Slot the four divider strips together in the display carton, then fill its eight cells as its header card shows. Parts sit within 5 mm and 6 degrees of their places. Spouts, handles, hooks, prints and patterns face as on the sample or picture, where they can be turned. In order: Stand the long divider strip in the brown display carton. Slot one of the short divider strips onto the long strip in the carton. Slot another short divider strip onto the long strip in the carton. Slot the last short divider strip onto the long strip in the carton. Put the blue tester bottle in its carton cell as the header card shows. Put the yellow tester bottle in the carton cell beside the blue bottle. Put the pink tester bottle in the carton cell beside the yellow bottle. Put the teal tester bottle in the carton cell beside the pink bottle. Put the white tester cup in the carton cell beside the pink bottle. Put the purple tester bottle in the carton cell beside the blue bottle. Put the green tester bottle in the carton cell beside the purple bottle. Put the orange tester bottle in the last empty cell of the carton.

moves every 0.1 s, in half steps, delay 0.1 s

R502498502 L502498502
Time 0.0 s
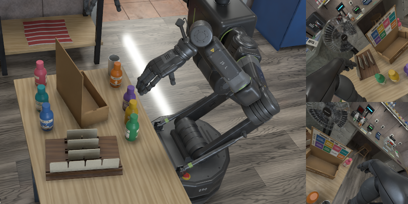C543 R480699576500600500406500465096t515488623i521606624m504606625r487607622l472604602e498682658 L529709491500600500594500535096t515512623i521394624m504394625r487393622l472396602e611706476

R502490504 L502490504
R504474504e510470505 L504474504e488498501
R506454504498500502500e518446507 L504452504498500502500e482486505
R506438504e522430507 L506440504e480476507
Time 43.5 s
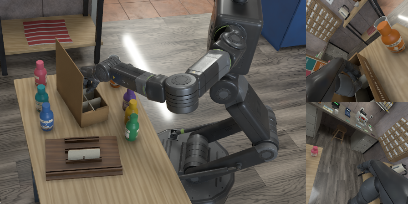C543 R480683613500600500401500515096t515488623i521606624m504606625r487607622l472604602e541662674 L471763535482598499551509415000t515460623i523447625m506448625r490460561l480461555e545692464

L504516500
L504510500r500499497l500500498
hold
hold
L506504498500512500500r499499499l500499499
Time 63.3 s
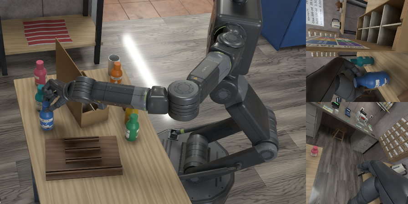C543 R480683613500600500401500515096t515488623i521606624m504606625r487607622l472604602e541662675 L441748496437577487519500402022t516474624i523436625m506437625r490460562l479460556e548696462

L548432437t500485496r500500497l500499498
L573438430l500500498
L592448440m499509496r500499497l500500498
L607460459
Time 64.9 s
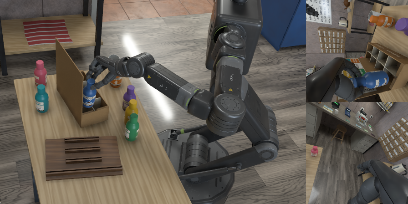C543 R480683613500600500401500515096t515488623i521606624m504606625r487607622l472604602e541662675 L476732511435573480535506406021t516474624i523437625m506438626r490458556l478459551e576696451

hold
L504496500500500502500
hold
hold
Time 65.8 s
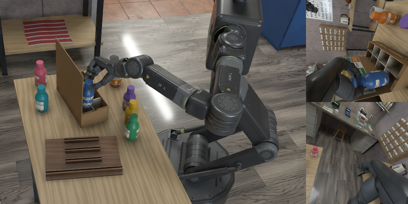C543 R480683613500600500401500515096t515488623i521606624m504606625r487607622l472604602e541662675 L474733511434573480536507407021t516474624i523437625m506438626r490458556l478459551e575696451

L504510496
L508506495498500498500t499485496r499499500l500499500
L504506498496500496500
L498514504495500492500
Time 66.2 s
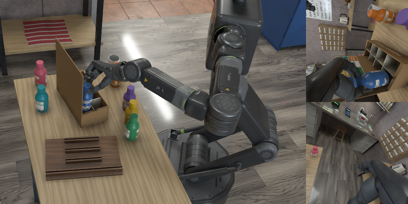C543 R480683613500600500401500515096t515488623i521606624m504606625r487607622l472604602e541662675 L474736509435573480536506407021t516474624i523437625m506438626r490458556l478458551e575696451

L493522510495500490500
L491530509495500488500
L494538508495500490500
L498544506
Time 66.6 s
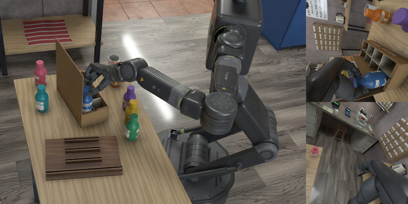C543 R480683613500600500401500515096t515488623i521606624m504606625r487607622l472604602e541662675 L473741510440577477536500407021t515474624i523437625m506438626r490457556l478458551e570696452

L500542504
L502538504
L504526502
L504516502
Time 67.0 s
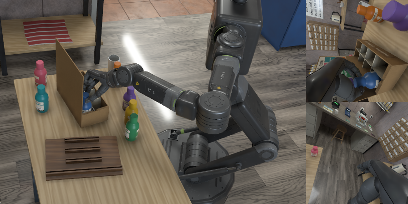C543 R480683613500600500401500515096t515488623i521606624m504606625r487607622l472604602e541662675 L473750511442578476536499407021t515474624i523437625m506438626r490457556l478458551e568697453

L502506500
L502500502
hold
hold
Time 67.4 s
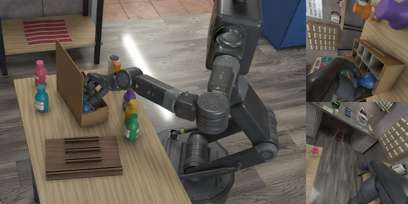C543 R480683613500600500401500515096t515488623i521606624m504606625r487607622l472604602e541662675 L473751511442578476536499407021t515474624i523437625m506438626r490457556l478458551e568697453

hold
Lt499489497i500504498m500507497
L502496502t500496499i500502499m500502499
Lt500501500i500499500m500499500
Lt500501500i500498501m500499500
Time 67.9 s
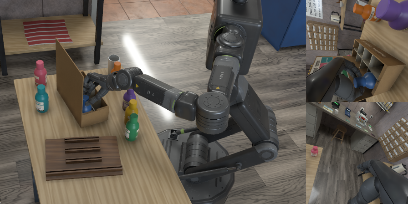C543 R480683613500600500401500515096t515488623i521606624m504606625r487607622l472604602e541662675 L473751511442578476536499407023t515475624i524437625m506437626r490457556l478458551e568697453

Lt500501500i500498500m500498500
L502496502t500502500i500497500m500498500
L502484502t500505500i500493500m500493500r500501501l500501501
L502470502t500508500i500491500m500489500r500502504l500500503
L506452502500502500500t500505500m500491500r500501503l500501504
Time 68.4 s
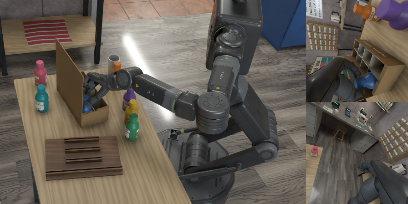C543 R480683613500600500401500515096t515488623i521606624m504606625r487607622l472604602e541662675 L473750511442578476536499407033t515479624i524431625m506431626r490458557l478458552e568697453

L512440501500506500500t500501500i500496500r500501507l501502506
L532432502500516500500l501503504
L552432501500526500500l500501502
L572442501500534500500r500500502l500500502
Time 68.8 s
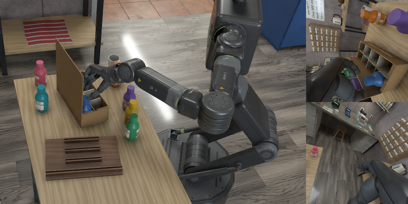C543 R480683613500600500401500515096t515488623i521606624m504606625r487607622l472604602e541662675 L476739511440578480530499405042t515482624i524425625m506424626r490460564l478461558e574696451

L582460501500538500500r500500502l501500502
Re498500498 L592484502500542500500l501500501e579512491
L594506502502542502500e580518495
L598526502502544502500e582522497
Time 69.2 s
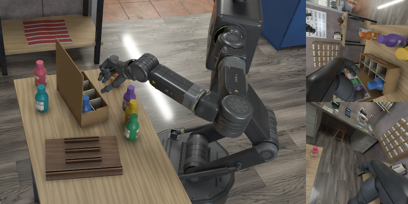C543 R480683613500600500401500515096t515488623i521606624m504606625r487607622l472604602e541662675 L491733511437577496506499400042t515482624i524425625m506424626r490460566l479461559e588698450

L598540502500542500500e580518501
L592544502500540500500
L582542501500536500500
L560532500502528498500
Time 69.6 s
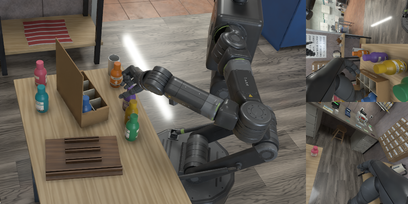C543 R480683613500600500401500515096t515488623i521606624m504606625r487607622l472604602e541662675 L509740512437576513479499402042t515482624i524425625m506424626r490460566l479461559e602701450

L540522501500520498500
L520510501
hold
hold
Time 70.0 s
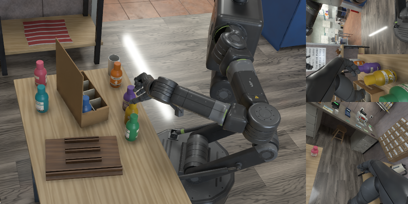C543 R480683613500600500401500515096t515488623i521606624m504606625r487607622l472604602e541662675 L516744512439576520468500405042t515482624i524425625m506424626r490460566l479461559e605701451

L500498502500500500500
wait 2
L500506500t500495500i500504500m500506499
L500514500
L500530500t500495500i500505500m500506500
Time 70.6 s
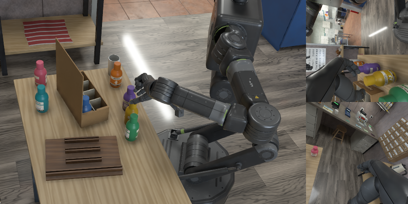C543 R480683613500600500401500515096t515488623i521606624m504606625r487607622l472604602e541662675 L516745512439577521468500405037t515479624i524427625m506427625r490460566l479461559e605701451

L500538502t500496500i500504500m500504500
L500536502t500496500i500504500m500504500
L500526502t500496500i500504500m500505500
Lt500496500i500504500m500505500
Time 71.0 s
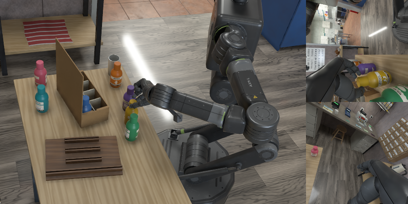C543 R480683613500600500401500515096t515488623i521606624m504606625r487607622l472604602e541662675 L516751512439576521468500405027t515475624i524432625m506433625r490460566l479461559e604701451

Lt499500500i500504500m500505500
Lt500501500i500505500m500499500
Li500502500
Lt501491498m500503498r500500499
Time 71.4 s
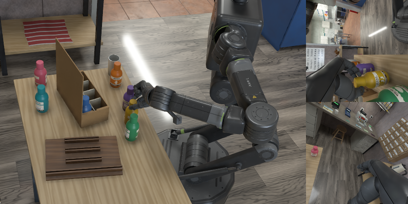C543 R480683613500600500401500515096t515488623i521606624m504606625r487607622l472604602e541662675 L516752512439577521468500405024t515476625i524437626m506435626r490460566l479461559e604701451

Lt501486497i499503499m500507498r500500497l500500497
L500494502t501490498i499502499m500505499l501500497
L500484502t501491498i499504499m500505499r500500497
L500462504500498500500t501489498m500506498r500500497l501499498
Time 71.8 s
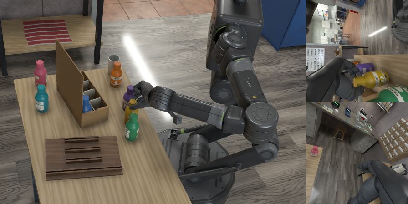C543 R480683613500600500401500515096t515488623i521606624m504606625r487607622l472604602e541662675 L516752512439577521468500405022t515473624i524436626m506436626r490460563l479461557e604701451

L496442508498494500500t500489497i499505498l500500498
L485426515496484500500r500500497l500500498e498500498
L472424524494474502500t500487497i499506498m500507497r500499497l500500498
L456434531494464502500t500486496i499507498m500508497l500499498
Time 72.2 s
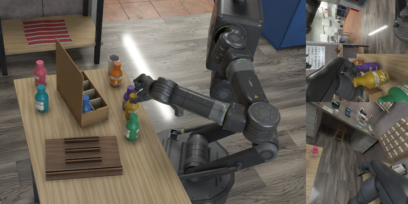C543 R480683613500600500401500515096t515488623i521606624m504606625r487607622l472604602e541662675 L514742513438577515474499403022t516473624i523436625m506436626r490460560l479460554e603701450

L443448538494460502500t500484496r500499497l500499498
L429460546494458502500l500499498
L417468549492456503500m499508497r500499498
L403476550492456503500t500485496l500499499
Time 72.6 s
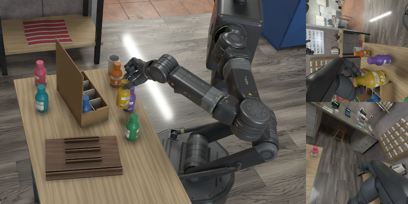C543 R480683613500600500401500515096t515488623i521606624m504606625r487607622l472604602e541662675 L503733519436577496499494400021t516472624i523436625m506436625r490459557l478459552e587697450

L393480547494456504500
L391488539494456504500
L398492532494456504500e369486546
L413500520492456503500e393486543
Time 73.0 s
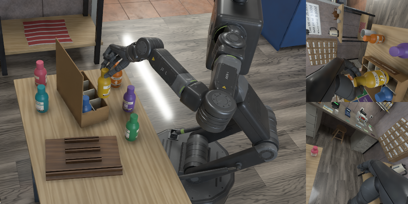C543 R480683613500600500401500515096t515488623i521606624m504606625r487607622l472604602e541662675 L483730527439575474527489404021t516472624i523436625m506436625r490458556l478458551e561694456

L425502511492456503500
L442508504492456503500
L454510501492458501500
L468512498492464501500
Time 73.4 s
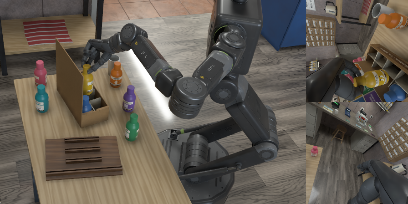C543 R480683613500600500401500515096t515488623i521606624m504606625r487607622l472604602e541662674 L469731528448572455553486416021t516472624i523436625m506436625r490458556l478458551e545693464

L482510499494474502500
L494504498496486502500
hold
hold
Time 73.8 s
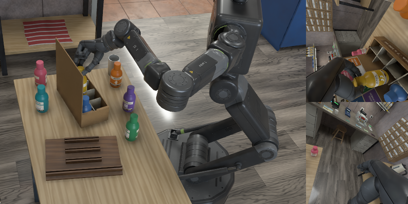C543 R480683613500600500401500515096t515488623i521606624m504606625r487607622l472604602e541662674 L466733528455570445565484426021t516472624i523436625m506436625r490458556l478458551e540693468

Lt499485496m500509496r500499499
hold
L498500500498500500500
L492506496496498498500
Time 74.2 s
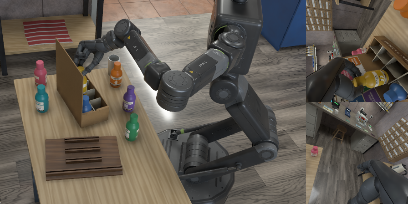C543 R480683613500600500401500515096t515488623i521606624m504606625r487607622l472604602e541662674 L466732527455570445565484426021t515472624i523436625m506436625r490457556l478458551e540693468

L490514493496498496500
L494516496
L500514502
L499508508
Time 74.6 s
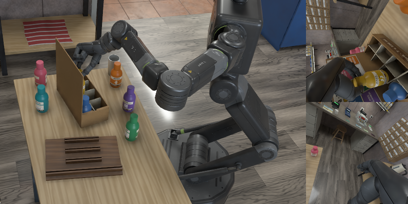C543 R480683613500600500401500515096t515488623i521606624m504606625r487607622l472604602e541662674 L464735526457570444565481427021t515472624i523436625m506436625r490457556l478458551e539694468

L500506506504500502500
L504508496510500505500
L509514483518500505500
L513522477524500508500
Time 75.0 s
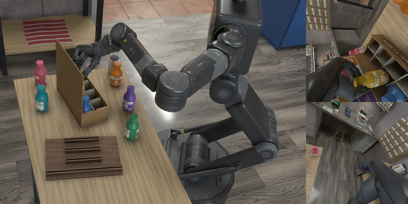C543 R480683613500600500401500515096t515488623i521606624m504606625r487607622l472604602e541662674 L464738526456572446566485426021t515472624i523436625m506436625r490457556l478458551e542695466

L513532479522500505500
L509540487516500505500
L504544496
L502542500
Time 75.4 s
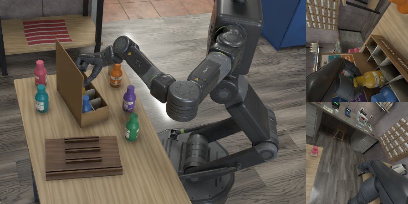C543 R480683613500600500401500515096t515488623i521606624m504606625r487607622l472604602e541662675 L465745523453576456566497425021t515472624i523436625m506436625r490457556l478458551e548699462

L502532502
L502520502500500500500
L502510502
L502502502
